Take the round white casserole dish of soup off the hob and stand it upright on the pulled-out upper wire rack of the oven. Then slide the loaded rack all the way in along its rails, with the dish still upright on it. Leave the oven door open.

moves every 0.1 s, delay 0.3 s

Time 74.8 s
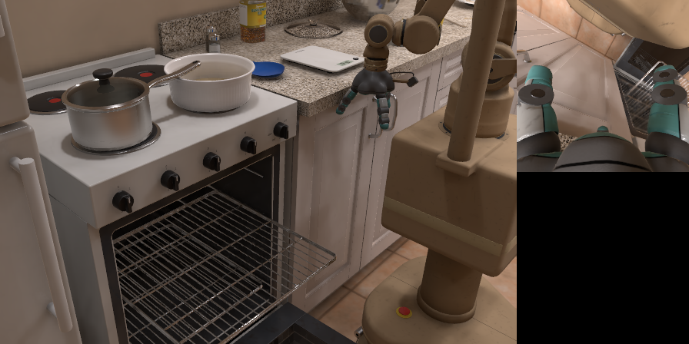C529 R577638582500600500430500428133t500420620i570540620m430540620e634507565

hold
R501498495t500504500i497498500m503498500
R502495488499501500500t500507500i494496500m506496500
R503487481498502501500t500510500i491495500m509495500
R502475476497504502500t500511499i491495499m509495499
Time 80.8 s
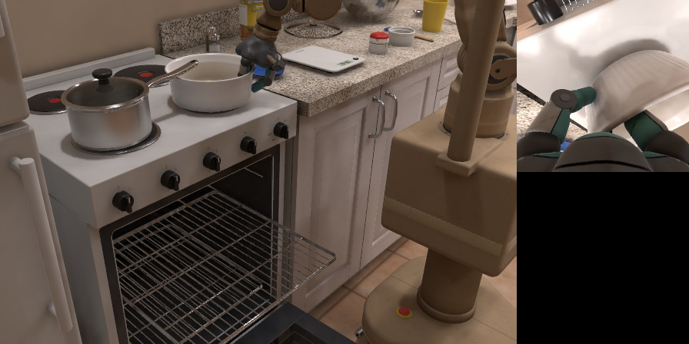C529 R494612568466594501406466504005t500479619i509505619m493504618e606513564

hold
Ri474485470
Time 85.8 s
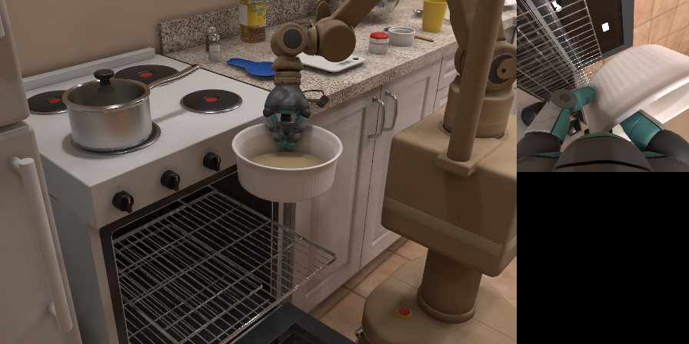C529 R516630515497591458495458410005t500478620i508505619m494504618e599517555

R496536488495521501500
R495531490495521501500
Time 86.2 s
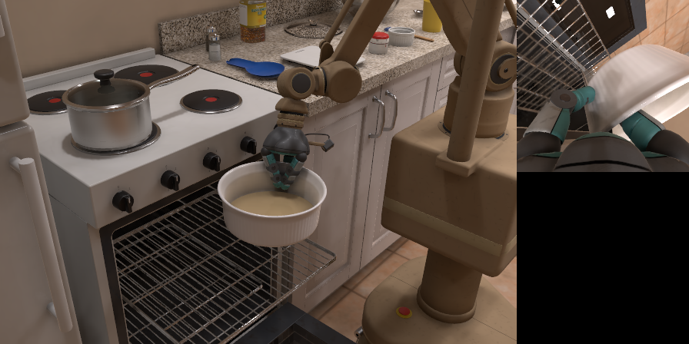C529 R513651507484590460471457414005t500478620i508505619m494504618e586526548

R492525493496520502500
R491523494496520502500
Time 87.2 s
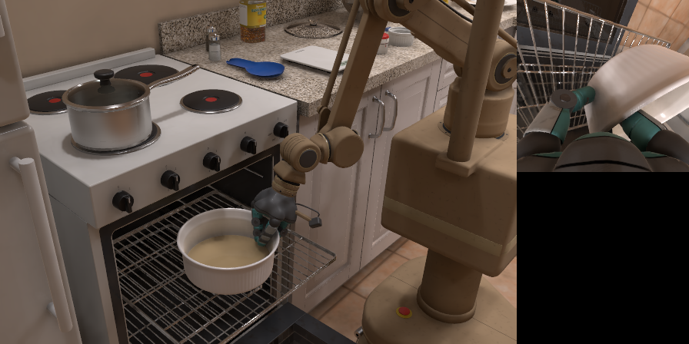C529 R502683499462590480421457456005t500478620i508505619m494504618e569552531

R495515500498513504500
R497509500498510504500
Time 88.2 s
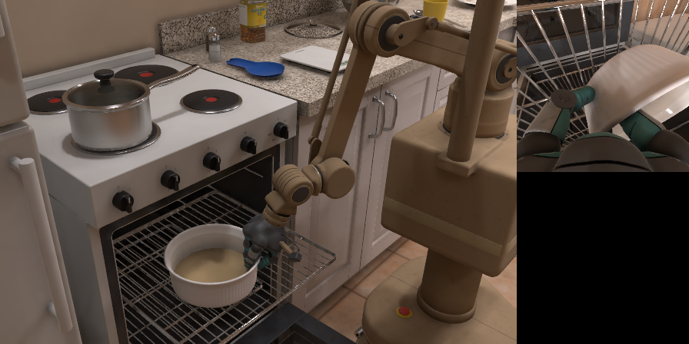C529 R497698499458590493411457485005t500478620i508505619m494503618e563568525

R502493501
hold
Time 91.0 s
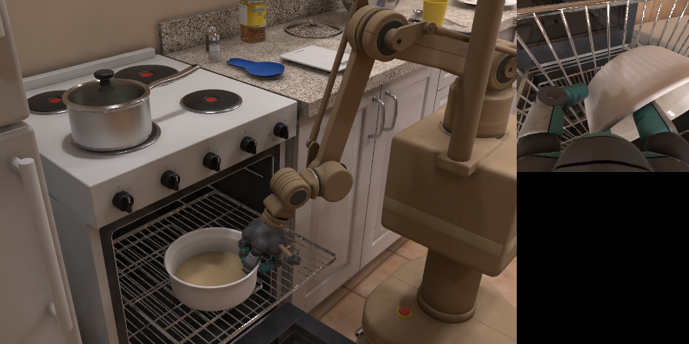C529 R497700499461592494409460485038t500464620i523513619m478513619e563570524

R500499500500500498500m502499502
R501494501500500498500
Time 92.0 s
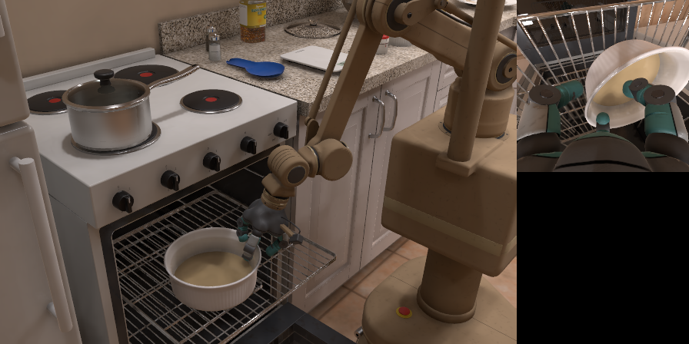C529 R499686499467594495407466485061t500459620i535520619m464521620e567558527

R532499478500518493500
R533500478499518493500
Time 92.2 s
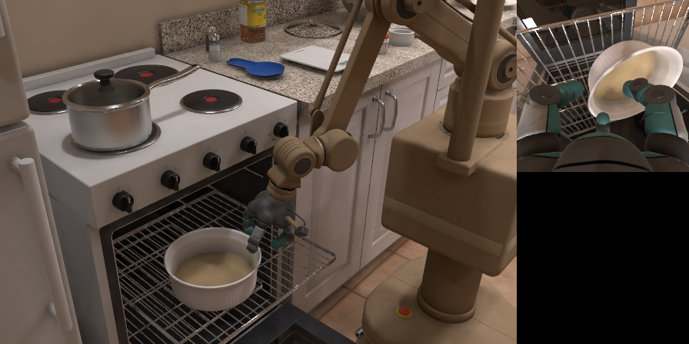C529 R503681497468595497406468491061t500460620i535520619m464521620e570552527

R533501478499517493500
R532501478499517492500
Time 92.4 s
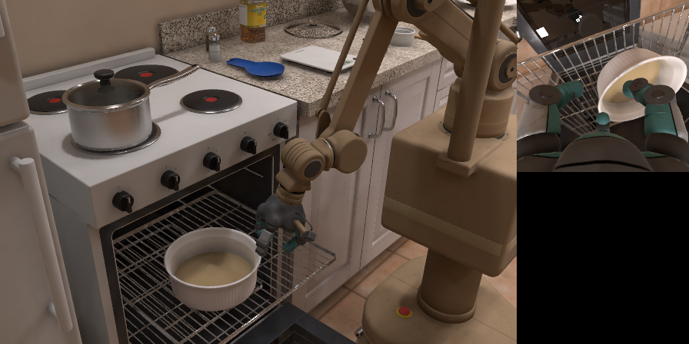C529 R510680492473596501404473503061t500460620i535520619m464521620e573551523

R531503479498517493500
R530509480497517493500
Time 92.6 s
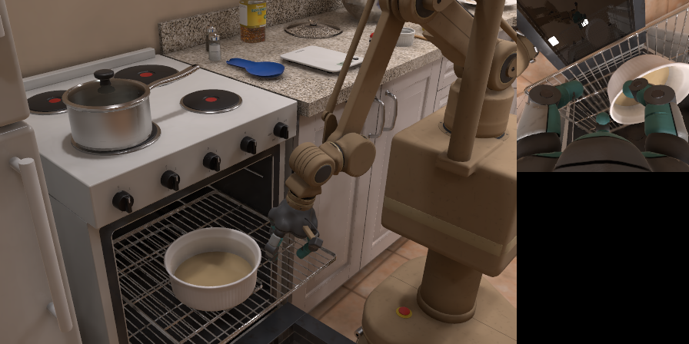C529 R517680488478597503404478516061t500460620i535520619m464521620e576550520

R527517483497515494500
R519526488498512495500
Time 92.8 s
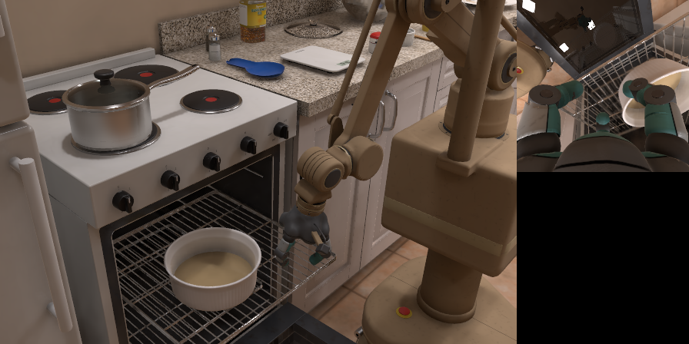C529 R523681483484599505405483528061t500460620i535520619m464521620e578550517

R512532493499509496500
R506535497499506497500
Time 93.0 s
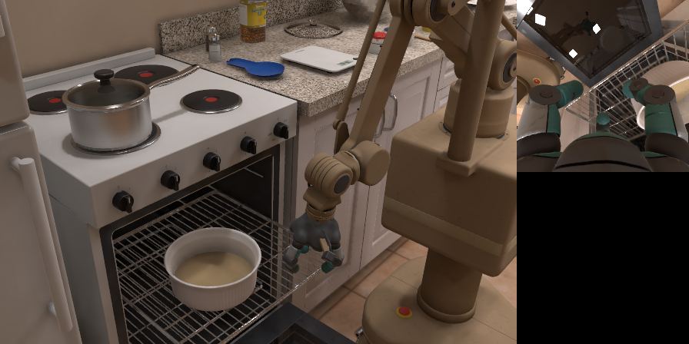C529 R530683479489599504409488539061t500460620i535520619m464521620e580551514

R502534500499503499500
R500533501499502499500
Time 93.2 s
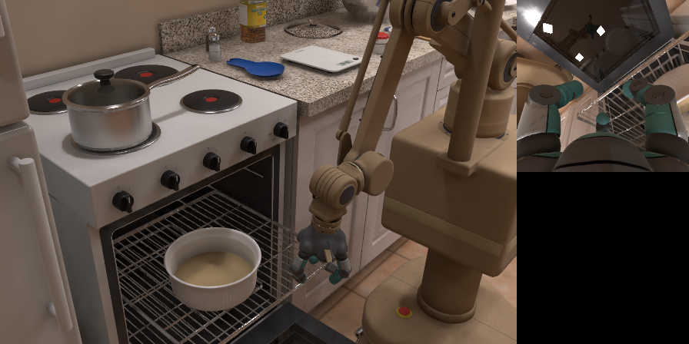C529 R533689477492600504412491547061t500460620i535520619m464521620e579555511

R500531502499502499500
R498529503
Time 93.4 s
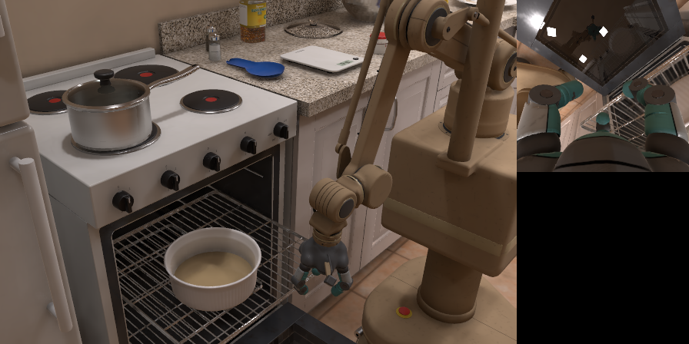C529 R534696476494600504414493550061t500460620i535520619m464521620e577561509

R496525505500501500500
R493516508501501501500
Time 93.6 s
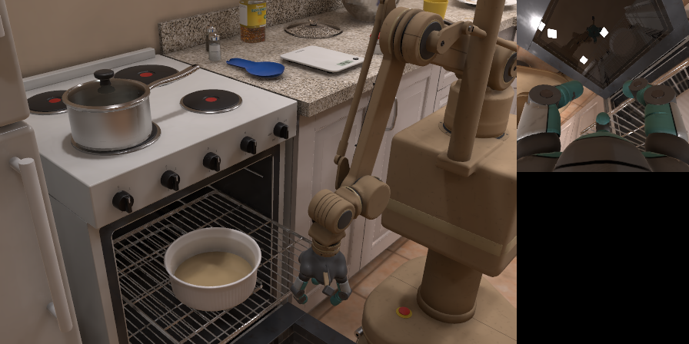C529 R534703477494600503414493551061t500460620i535520619m464521620e575567507

R491506510501500502500
R489501511501499502500
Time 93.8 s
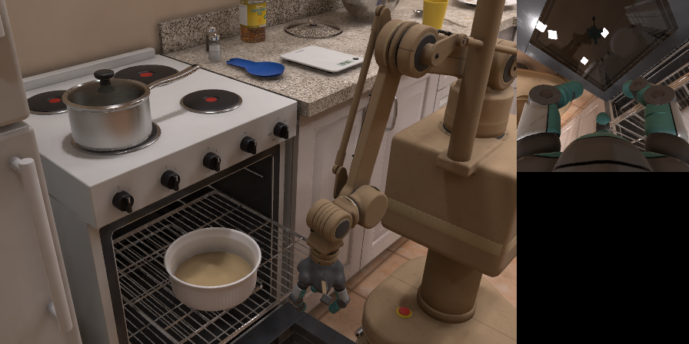C529 R533709477495600503415494552061t500460620i535520619m464521620e573573506

R488500512501499502500
R484500516502498503500
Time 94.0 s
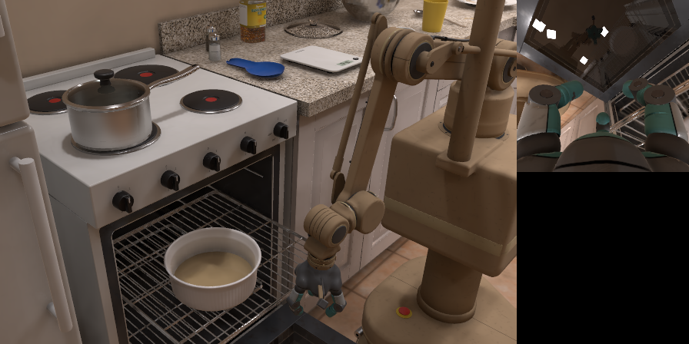C529 R532712479494600504415493553061t500460620i535520619m464521620e572577507

R480500521503498504500
R475501525503497505500
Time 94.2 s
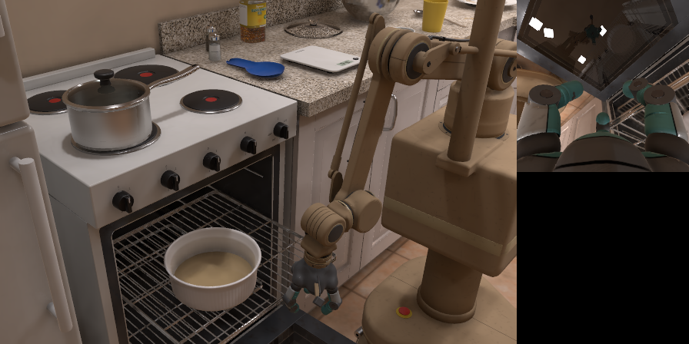C529 R530713481492600504415491552061t500460620i535520619m465520620e571577508

R472501527503497505500m499501500
R471500529503497505500
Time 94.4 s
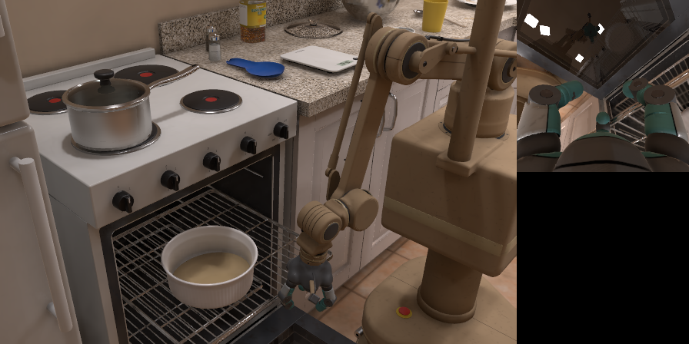C529 R526713485490599506414489550060t500460620i535520619m466520620e570577509

R472501529503497506500
R472501528503497506500m498501500
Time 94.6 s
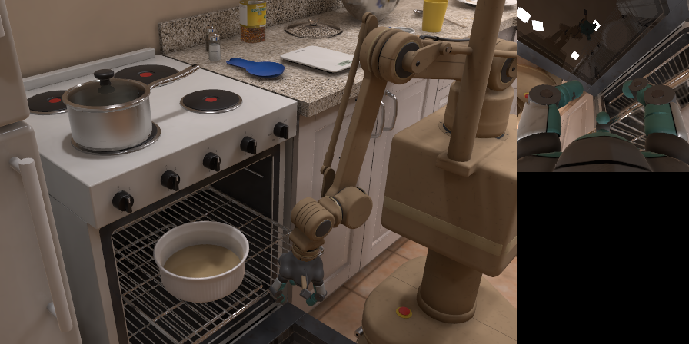C529 R521713490487599508414484549060t500460620i535520619m466520620e568578512

R472501528503497506500
R471501529503497506500
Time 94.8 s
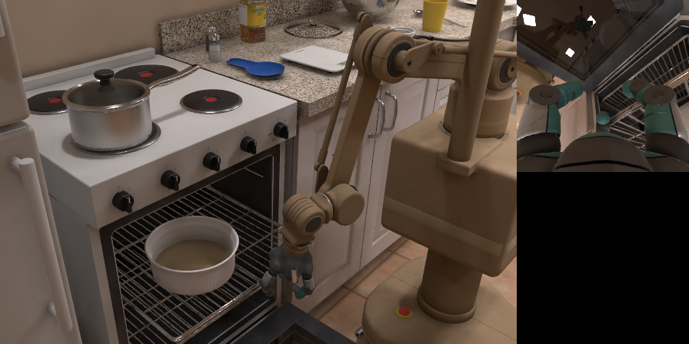C529 R515713496483598509414481547060t500460620i535520619m466520620e565579515

R472501529503497506500m498501500
R472501529503497506500m497502500
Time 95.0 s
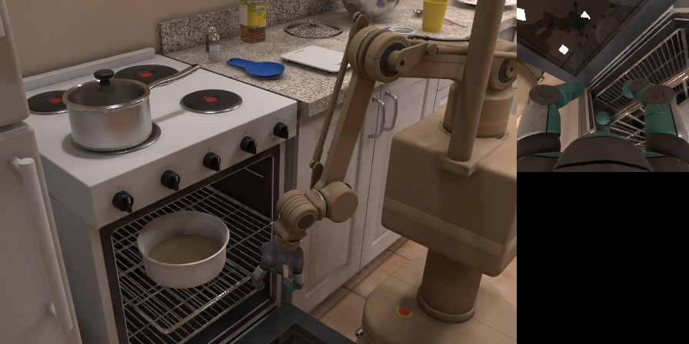C529 R509713502479597511414476545060t500460620i535520619m466520619e563579519

R472500528503497506500
R473500527502497506500
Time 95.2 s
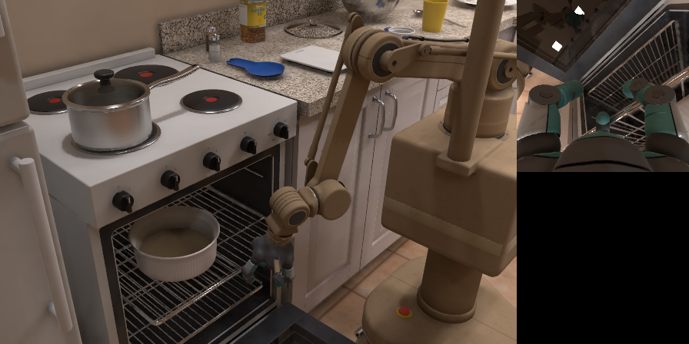C529 R503714508475596513414472542060t500460620i535520619m466520619e561581522

R475501525502497506500
R480501520502498505500m498501501
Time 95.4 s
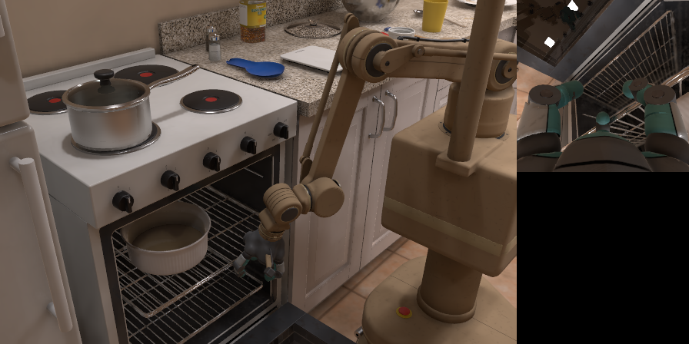C529 R497714514470594514414467540060t500460620i535520619m466520619e559582526

R487500513
R494500506m500500501
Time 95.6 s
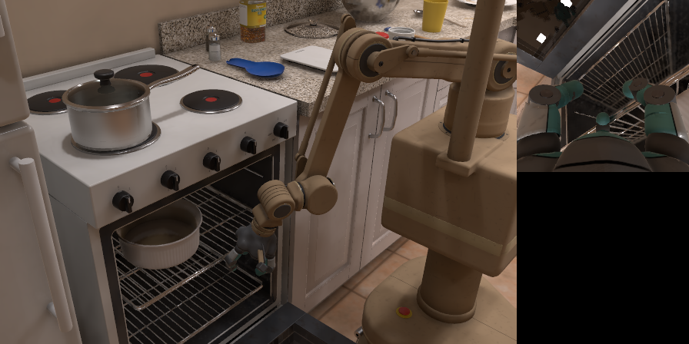C529 R492714520466593515415463537060t500460620i535520619m465520619e557583529

Rm501499500
R500500501
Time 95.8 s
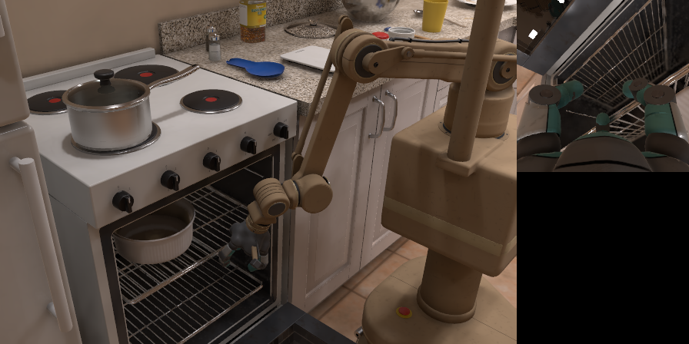C529 R488714524463592516416460536061t500460620i535520619m464521619e556584532

Rm501499500
hold
